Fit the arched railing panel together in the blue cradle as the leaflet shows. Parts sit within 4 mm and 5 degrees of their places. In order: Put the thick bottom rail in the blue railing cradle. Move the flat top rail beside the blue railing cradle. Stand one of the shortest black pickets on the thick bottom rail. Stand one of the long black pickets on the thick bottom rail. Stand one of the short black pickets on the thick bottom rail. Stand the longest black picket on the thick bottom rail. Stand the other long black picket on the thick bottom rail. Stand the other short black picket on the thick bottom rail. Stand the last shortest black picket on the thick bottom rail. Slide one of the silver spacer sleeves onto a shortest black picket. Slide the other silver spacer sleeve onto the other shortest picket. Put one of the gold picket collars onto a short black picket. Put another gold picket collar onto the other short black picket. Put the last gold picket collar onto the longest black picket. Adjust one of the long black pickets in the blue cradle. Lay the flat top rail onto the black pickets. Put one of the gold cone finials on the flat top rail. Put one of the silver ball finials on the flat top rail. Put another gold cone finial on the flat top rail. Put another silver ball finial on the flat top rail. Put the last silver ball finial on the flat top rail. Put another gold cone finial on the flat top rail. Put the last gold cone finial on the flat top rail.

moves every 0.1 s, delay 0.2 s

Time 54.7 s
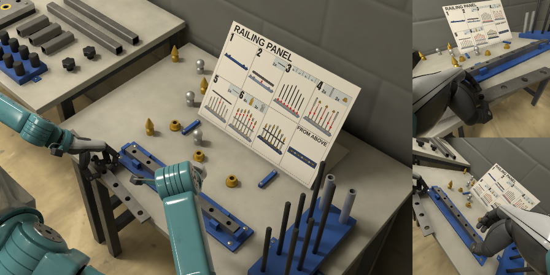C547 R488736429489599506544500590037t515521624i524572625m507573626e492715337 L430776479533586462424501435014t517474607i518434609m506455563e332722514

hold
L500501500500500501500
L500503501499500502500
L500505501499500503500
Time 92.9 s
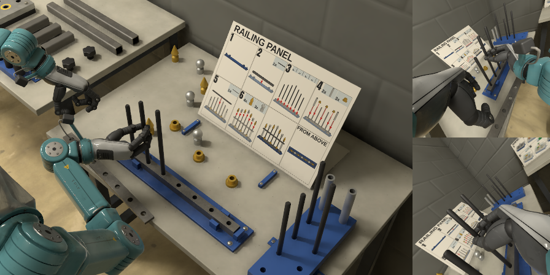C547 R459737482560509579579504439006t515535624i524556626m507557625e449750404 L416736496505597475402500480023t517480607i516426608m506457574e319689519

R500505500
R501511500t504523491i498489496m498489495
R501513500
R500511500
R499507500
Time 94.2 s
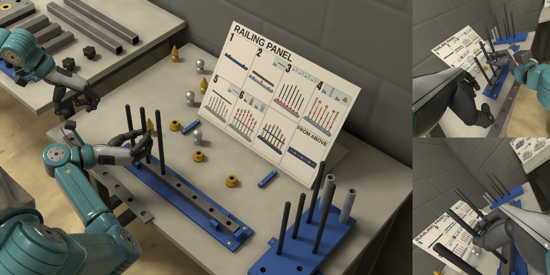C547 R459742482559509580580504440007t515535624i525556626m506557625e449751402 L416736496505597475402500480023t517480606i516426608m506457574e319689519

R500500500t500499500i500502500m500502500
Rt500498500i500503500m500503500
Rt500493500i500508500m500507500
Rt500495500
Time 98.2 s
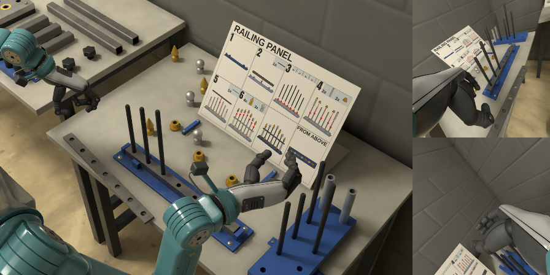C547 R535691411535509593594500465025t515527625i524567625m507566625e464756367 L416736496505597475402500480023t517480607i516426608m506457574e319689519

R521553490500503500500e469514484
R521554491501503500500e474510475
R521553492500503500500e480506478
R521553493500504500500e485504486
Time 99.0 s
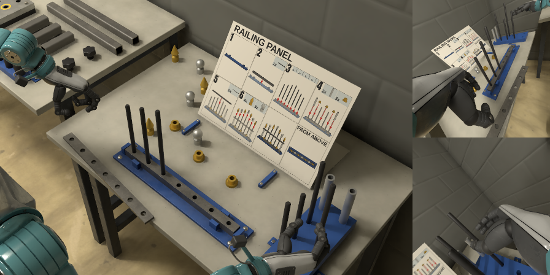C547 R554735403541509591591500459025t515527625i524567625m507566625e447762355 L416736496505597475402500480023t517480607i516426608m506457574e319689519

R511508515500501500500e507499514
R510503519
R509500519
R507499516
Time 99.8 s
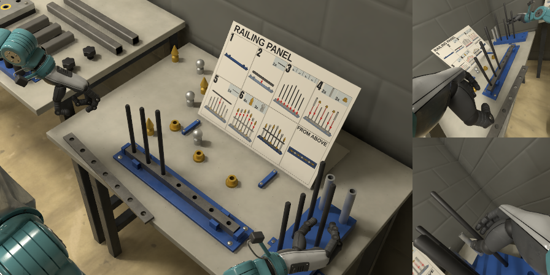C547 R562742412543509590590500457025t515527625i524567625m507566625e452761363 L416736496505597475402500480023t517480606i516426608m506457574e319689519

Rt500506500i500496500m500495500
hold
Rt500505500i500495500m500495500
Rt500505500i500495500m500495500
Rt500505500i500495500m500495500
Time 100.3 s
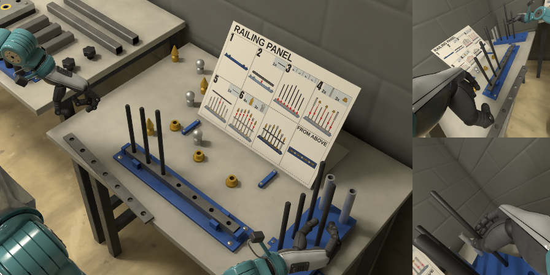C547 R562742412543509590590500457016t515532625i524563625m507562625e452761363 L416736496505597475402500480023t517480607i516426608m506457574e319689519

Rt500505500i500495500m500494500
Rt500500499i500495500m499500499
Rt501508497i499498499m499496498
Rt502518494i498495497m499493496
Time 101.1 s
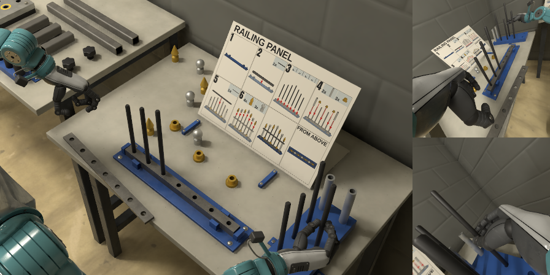C547 R562742412543509590590500457006t515537624i523558625m506558625e452761363 L416736496505597475402500480023t517480607i516426608m506457574e319689519

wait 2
R500490500
R500480500
R500470500
R500468500
R499465503500498500500
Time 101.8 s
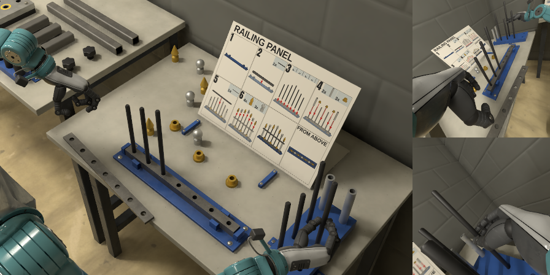C547 R562737412543509590590500457006t515537624i523558625m506558625e454761365 L417736496505597475402500480023t517480607i516426608m506457574e319689519

R499464508500496500500
R497461517500491500500
R496459525501486500500
R493462529501484500500
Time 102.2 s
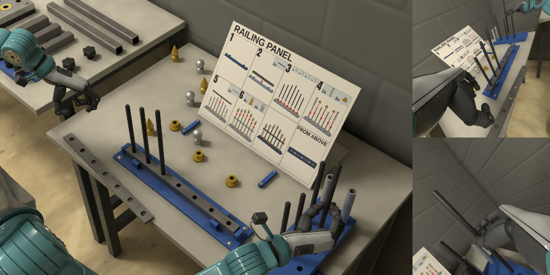C547 R561723415540509591592500460006t515537624i523558625m506558625e461757367 L416736496505597475402500480023t517480607i516426608m506457574e319689519

R490469529500483500500
R482476527500482499500
R474481523500482499500
R464488518500482500500
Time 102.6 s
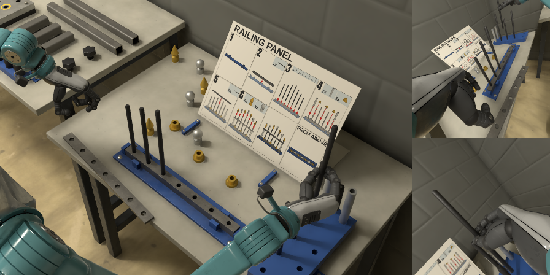C547 R558710426520509598598501480006t515537624i523558625m506558625e470752367 L417736496505597475402500480023t517480607i516426608m506457574e319689519

R456492515500483500500
R451498510500484500500
R449502508500484500500
R449506508500483500500
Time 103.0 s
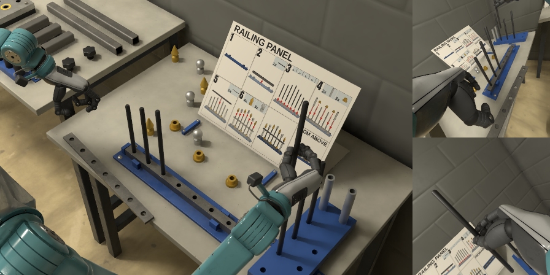C547 R540704435493509599600500507006t515537624i523558625m506558625e471751362 L416736496505597475402500480023t517480607i516426608m506457574e319689519

R450508510500483500500
R452511513500482500500
R454513516500481500500
R459514519501481500500
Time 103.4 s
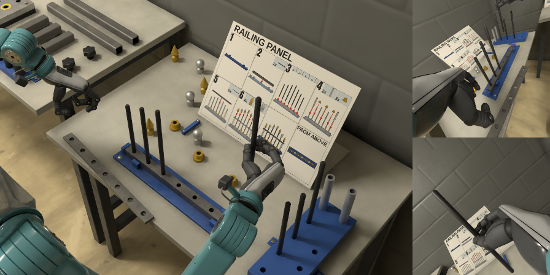C547 R519706439470509595595500531006t515537624i523558625m506558625e465755358 L416736496505597475402500480023t517480606i516426608m506457574e319689519

R464516522501481500500
R468517524500481500500
R471518525500481501500e499501515
R472519526500481500500e500500518
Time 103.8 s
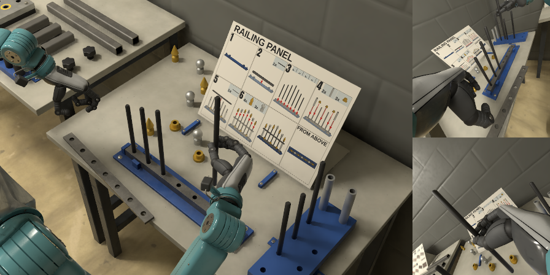C547 R503712446448509585585499552006t515537624i523558625m506558625e463756359 L416736496505597475402500480023t517480607i516426608m506457574e319689519

R473520526500481500500e501499519
R475523525500482500500t501523491m500489495e501499519
R477525523500483500500e499499519
R483524517499488500500
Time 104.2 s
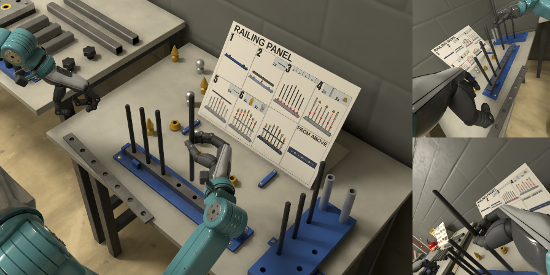C547 R488721457424509565565500576006t515537624i523558625m506558625e463756368 L416736496505597475402500480023t517480607i516426608m506457574e319689519

R490519510499493500500
R495512504
hold
hold
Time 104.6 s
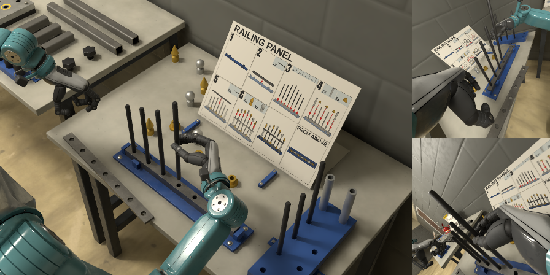C547 R482730463415509552552500585006t514537624i523558625m507558625e462756372 L416736496505597475402500480023t517480607i516426608m506457574e319689519

hold
R501503500498500500500
R501505500495500500500
hold
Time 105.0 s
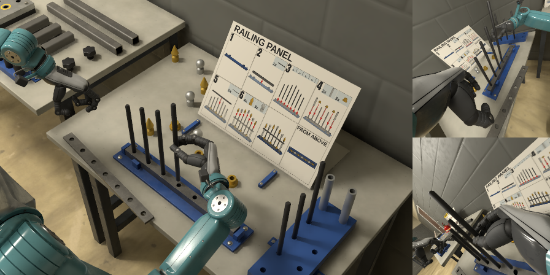C547 R482731463415509552552500585006t514537624i523558625m507558625e462756372 L416736496505597475402500480023t517480607i516426608m506457574e319689519

R500501500
Rt503523491m499488494
hold
hold
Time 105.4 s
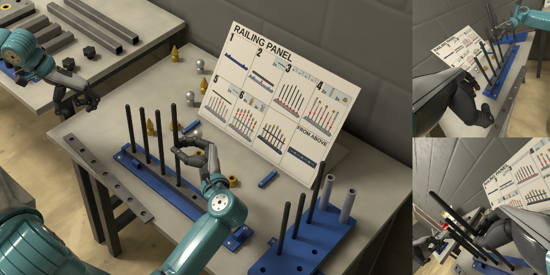C547 R482732463415511552552504585006t514537624i523558625m507558625e463756371 L416736496505597475402500480023t517480607i516426608m506457574e319689519

hold
R499501499
R499504499
R499505500
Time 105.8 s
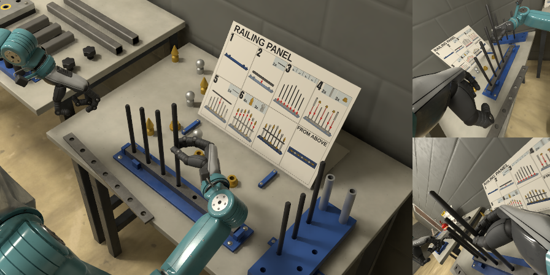C547 R482732463415511552552504585006t514537624i523558625m507558625e462756371 L416736496505597475402500480023t517480607i516426608m506457574e319689519

R500504500
hold
hold
hold
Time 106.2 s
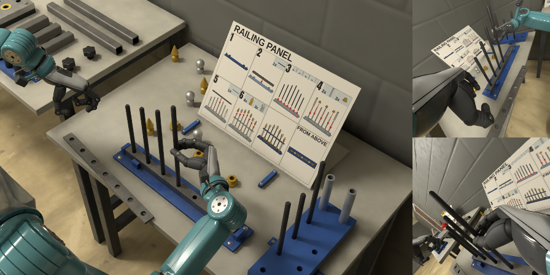C547 R482734463415511552552504585006t514537624i523557625m507558625e462757371 L416736496505597475402500480023t517480607i516426608m506457574e319689519

R500505500
R500511500
R500513500
R500511500
R500507500
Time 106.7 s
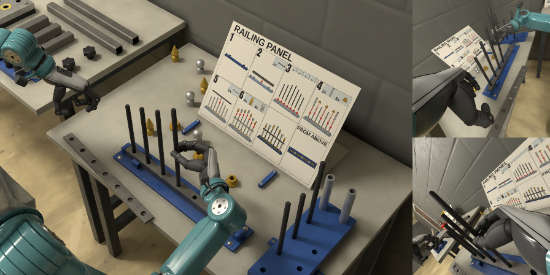C547 R482737463415511552552504585006t514537624i523557625m507558625e461757370 L416736496505597475402500480023t517480607i516426608m506457574e319689519

hold
hold
R501501500500499500500t503517494i499492497m499491496
R501501500500497500500t501506498i500497499m500497499
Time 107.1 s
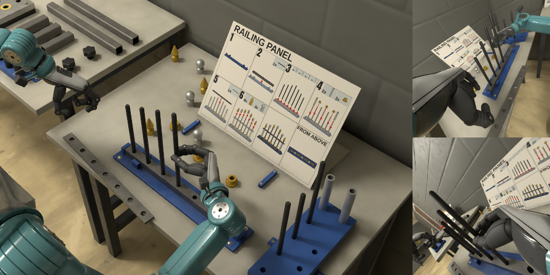C547 R482740463415511552552504585006t514537624i523558625m507558625e460757370 L416736496505597475402500480023t517480607i516426608m506457574e319689519

Rt500499500i500501500m500501500
R500500500t499499500i500501500m500501500
Rt499499500i499502500m500502500
Rt499498500i499502500m500502500
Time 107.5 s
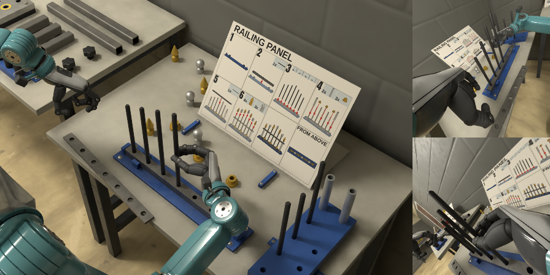C547 R482740463414511549550504586011t515534625i523559625m507560626e461757371 L416736496505597475402500480023t517480607i516426608m506457574e319689519

Rt500494500i500506500m500505500
Rt501493499i501507500m500506499
Ri501504500
Rt501498500m500502500
hold
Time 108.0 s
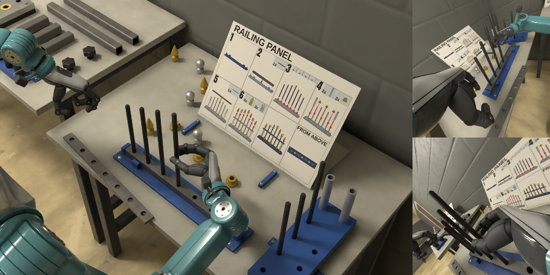C547 R482740463414511549550504586022t515529624i523566625m507565625e461757371 L416736496505597475402500480023t517480607i516426608m506457574e319689519

hold
R506500497i500501500
R513500493t500499500
R518500489
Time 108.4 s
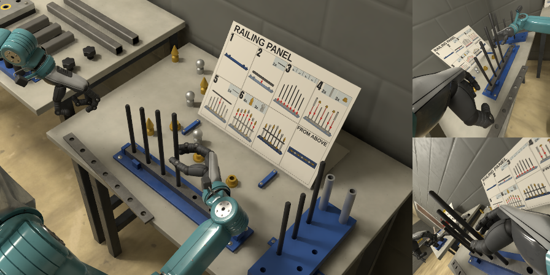C547 R482740463414511549550504586024t515527624i524566625m507567625e462757371 L416736496505597475402500480023t517480606i516426608m506457574e319689519

R520499487
R520493486500502500500
R519485485500506500500
R519473480500510500500
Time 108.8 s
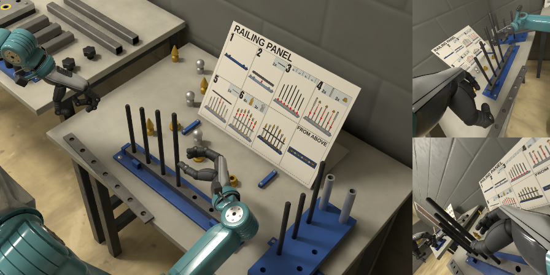C547 R490739458414511550550504586025t515526624i524567625m507567625e466754369 L416736496505597475402500480023t517480607i516426608m506457574e319689519

R522463476500513500500
R524457474501515500500
R524456474501515500500
R528458475501512500500
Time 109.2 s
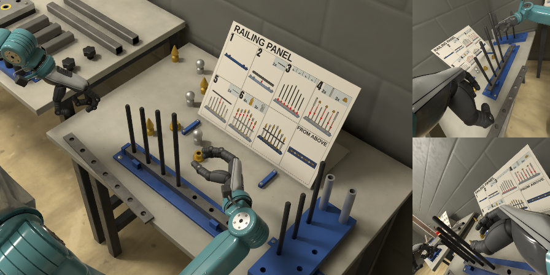C547 R499727450423511562563504577025t515526624i524567625m507567625e468753361 L416736496505597475402500480023t517480607i516426608m506457574e319689519

R533461476501509500500
R539467476501505500500
R543472477
R548478479501498500500
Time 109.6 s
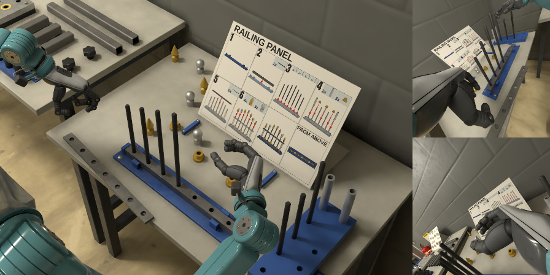C547 R512710440434511574575503566025t515526624i524567625m507567625e476746357 L416736496505597475402500480023t517480607i516426608m506457574e319689519

R550484481501495500500
R551493482
R550502482500498500500
R546514484500501500500
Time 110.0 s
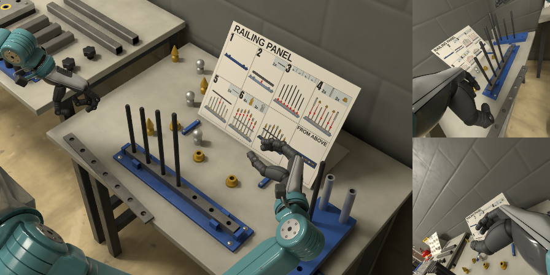C547 R532702431431509572572502569025t515526624i524567625m507567625e489731359 L416736496505597475402500479023t517480607i516426608m506457574e319689519

R542524486500505499500
R537536489500510499500
R533545491500513500500
R527551494500515500500
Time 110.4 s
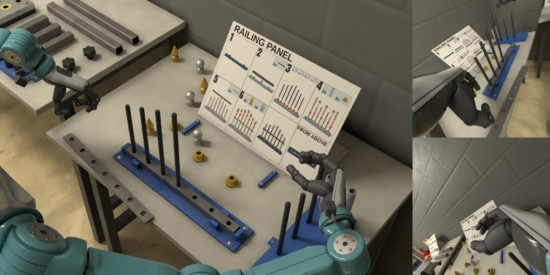C547 R550708424433509574574501567025t515526624i524567625m507567625e496720362 L416736496505597475402500480023t517480607i516426608m506457574e319689519

R523552496500516500500
R520551499500516500500
R516545503500514500500
R509533508499510499500
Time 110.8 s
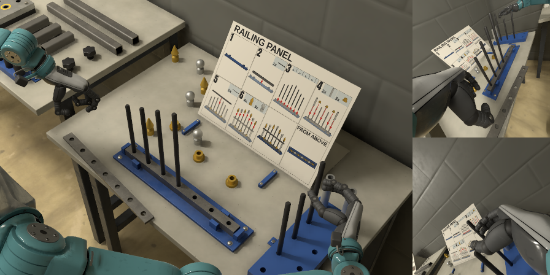C547 R562728422450508586587500550025t515526624i524567625m507567625e494724362 L416736496505597475402500480023t517480607i516426608m506457574e319689519

R502520512499506500500
R497508516500503500500
R493502520
R492500520
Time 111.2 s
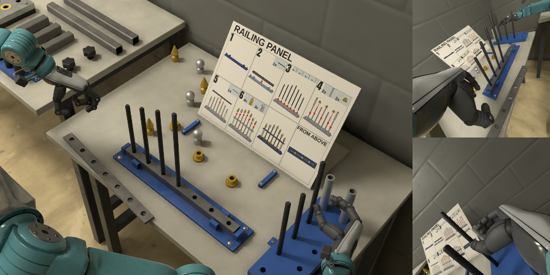C547 R565740426461509592592500539025t515526624i524567625m507567625e491729365 L416736496505597475402500480023t517480607i516426608m506457574e319689519

R492501518
R496500511
R498500504
hold
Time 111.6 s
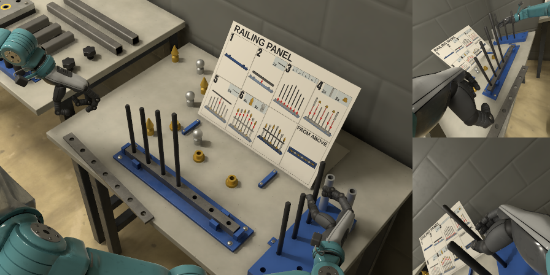C547 R563741433462509592592500538025t515526624i524567625m507567625e489733367 L416736496505597475402500480023t517480607i516426608m506457574e319689519

hold
hold
Rt500505500i500496500m500495500
hold
Rt500505500i500496500m500495500
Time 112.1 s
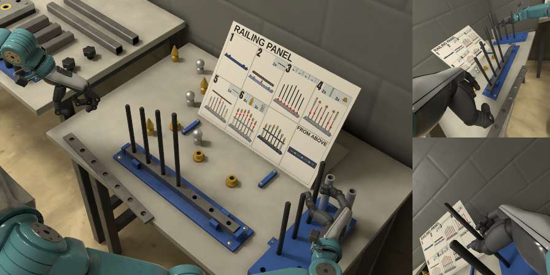C547 R562741434462509592592500538023t515527624i524566625m507565625e488733367 L416736496505597475402500480023t517480606i516426608m506457574e319689519

Rt500505500i500496500m500494500
Rt500504500i500496500m500495500
Rt500504500i500495500m500494500
Rt500499500i500495500m500499500
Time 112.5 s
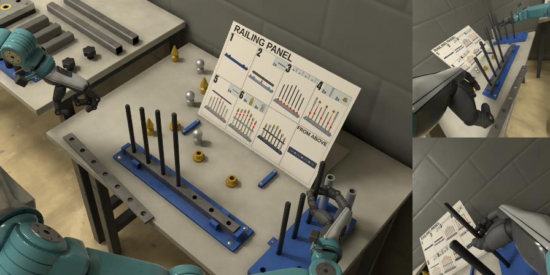C547 R562741434462509592592500538011t515533625i524560625m507559626e488733367 L416736496505597475402500480023t517480607i516426608m506457574e319689519

Ri500495500
Rt500500499
Rt501512497i499497499m499494498
Rt502521493i498494497m499490495
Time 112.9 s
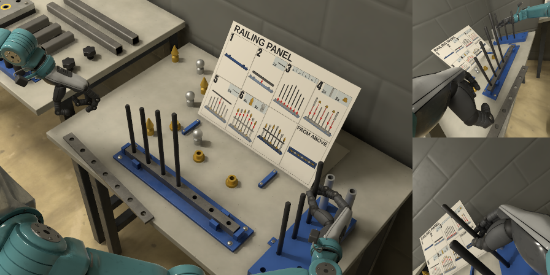C547 R562741434462509592592500538011t515531625i524556626m507558626e488733367 L416736496505597475402500480023t517480607i516426608m506457574e319689519

Rt503526490i498491495m499488494
Ri498490496m499488494
Rt502523491i498490496
hold
hold
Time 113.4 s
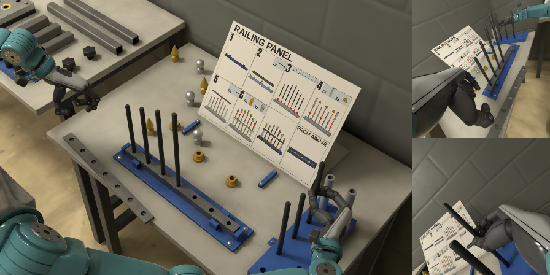C547 R562741434462509592592500538006t515535624i524556625m507556625e488733367 L416736496505597475402500480023t517480606i516426608m506457574e319689519

R500490500
R500479500
R500471500
R499468500
R494466501
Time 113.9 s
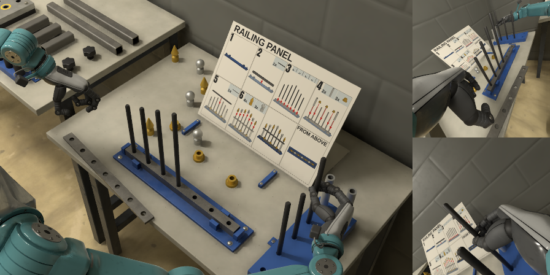C547 R562734434462509592592500538006t515535624i523556625m507556625e488734366 L416736496505597475402500480023t517480607i516426608m506457574e319689519

R486465503500499500500
R473465506500498500500
R462464509501497500500
R454471512501496500500
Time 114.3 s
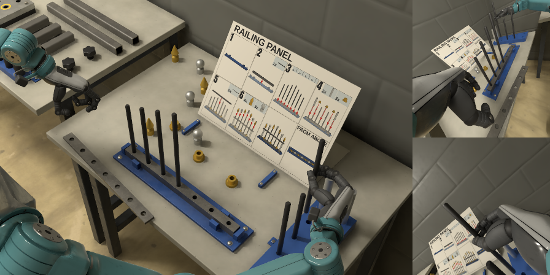C547 R556720435461509592592500539006t515535624i523556625m507556625e486736362 L417736496505597475402500480023t517480607i516426608m506457574e319689519

R449480515500495500500
R446491517500495500500
R445499517501496500500
R446507516501496500500
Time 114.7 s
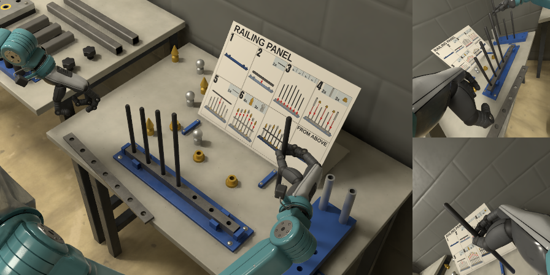C547 R536711441456510589590500544006t515535624i523556625m507556625e479744358 L416736496505597475402500480023t517480607i516426608m506457574e319689519

R447512515501495500500
R448517514500494500500
R448521513500494500500
R450524512500494500500
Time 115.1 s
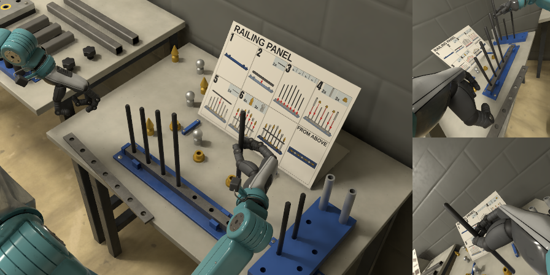C547 R513716448451509586587500550006t515535624i523556625m507556625e468752356 L416736496505597475402500480023t517480607i516426608m506457574e319689519

R454526511500495500500
R466524508500496500500
R479520505500497500500
R491511502
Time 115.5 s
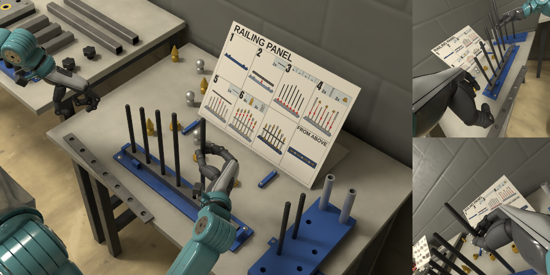C547 R494726452445509583583500555006t515535624i523556625m507556625e456759354 L416736496505597475402500480023t517480607i516426608m506457574e319689519

R497504500
hold
hold
Rm499487494
